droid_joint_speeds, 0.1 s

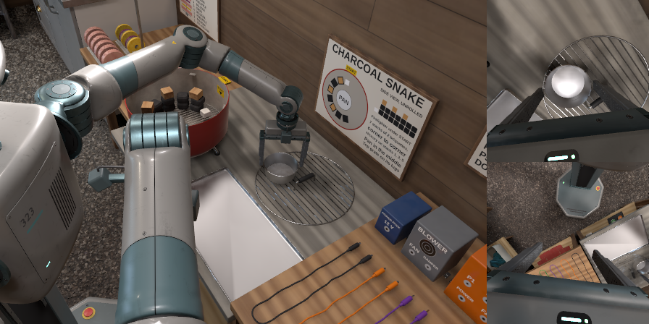R joints 114 28 -76 126 -58 97 -77, 383 -78 440, 0 0 -100, 0 100 0, 128. L joints 83 66 -105 81 91 -68 -71, 587 570 62, 0 0 -100, 100 6 0, 128. Torso joints 684. Base. Camera 511 -445 1034, -4 72 -70, 100 9 3

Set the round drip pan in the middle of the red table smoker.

[0.00, 0.00, 0.00, 0.00, 0.00, 0.00, 0.00, 0.00, -0.04, -0.01, 0.01, -0.01, -0.01, 0.03, 0.00, 0.00, 0.000, 0.000, 0.000, 0.00]
